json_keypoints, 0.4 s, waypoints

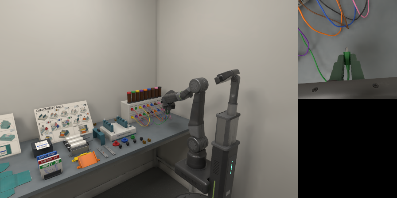R 507 -105 136, 40 -23 -89, -48 -88 0, 12. Base. Camera -703 1030 732, 77 -58 -27, -60 -80 -1
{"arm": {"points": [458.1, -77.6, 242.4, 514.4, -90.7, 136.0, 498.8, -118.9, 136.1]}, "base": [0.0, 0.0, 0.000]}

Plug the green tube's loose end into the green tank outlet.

{"arm": {"points": [476.2, 4.5, 268.2, 531.7, -3.7, 161.6, 525.1, -22.6, 161.6]}}
